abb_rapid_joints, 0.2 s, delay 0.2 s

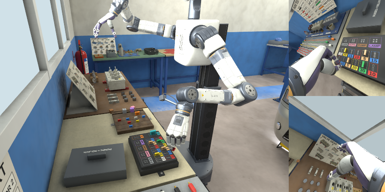R joints 99 24 -69 93 -115 99 -118, 595 -63 1261, 0 0 -100, 100 0 0, 96, tips 15 -12 123, 21 106 124, 4 106 125, -13 107 122, -28 104 102. L joints -27 37 31 113 20 -74 44, 355 568 871, 0 -1 -100, -63 -78 1, 0, tips 15 -37 124, 16 -54 124, 7 -45 63, -10 -43 55, -22 -42 50. Torso joints 764. Base. Camera 579 1133 1352, -17 -90 -39, -98 19 0
T_ROB_R: MoveAbsJ [99.5,24.5,-69.4,92.6,-114.8,98.7,-118.4], vmax, fine, tool0;
T_ROB_R: g_MoveTo 96.0;
T_ROB_R: Set_thumb [15.0,-12.0,123.1];
T_ROB_R: Set_index [21.1,105.6,124.2];
T_ROB_R: Set_middle [4.0,106.3,125.3];
T_ROB_R: Set_ring [-12.5,106.7,121.6];
T_ROB_R: Set_little [-28.1,104.4,102.2];
T_ROB_L: MoveAbsJ [-26.6,37.3,31.2,113.4,20.2,-74.0,44.4], vmax, fine, tool0;
T_ROB_L: g_MoveTo 0.0;
T_ROB_L: Set_thumb [14.8,-37.0,123.7];
T_ROB_L: Set_index [16.4,-54.2,124.5];
T_ROB_L: Set_middle [6.6,-44.8,62.9];
T_ROB_L: Set_ring [-10.0,-43.4,55.4];
T_ROB_L: Set_little [-21.7,-41.8,50.3];
Set_torso [763.8];
Set_base [0.0,0.0,0.0];

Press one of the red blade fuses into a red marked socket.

T_ROB_R: Set_thumb [14.9,-12.0,123.1];
T_ROB_L: MoveAbsJ [-26.0,39.0,33.0,107.0,22.9,-69.7,40.8], vmax, fine, tool0;
T_ROB_L: Set_thumb [15.9,-44.2,121.3];
T_ROB_L: Set_index [17.3,-47.9,122.6];
T_ROB_L: Set_middle [6.6,-44.9,62.9];
T_ROB_L: Set_ring [-10.2,-43.7,55.2];
T_ROB_L: Set_little [-20.9,-41.0,51.0];
Set_base [0.0,0.2,0.0];
